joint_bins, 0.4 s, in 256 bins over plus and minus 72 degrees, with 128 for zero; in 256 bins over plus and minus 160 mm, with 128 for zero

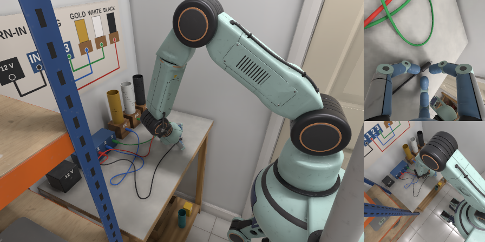R joints -4 42 112 116 -45 35, 415 -127 17, -4 -63 -78, -89 -33 31, 21, tips 0 -18 133, 16 9 133, -16 9 133. Torso joints 275. Base. Camera 92 530 627, 35 -74 -57, -91 -42 0

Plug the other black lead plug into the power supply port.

128 131 127 126 129 131 32 128 130 128 126 127 128 130 127 128 128 128 128 128
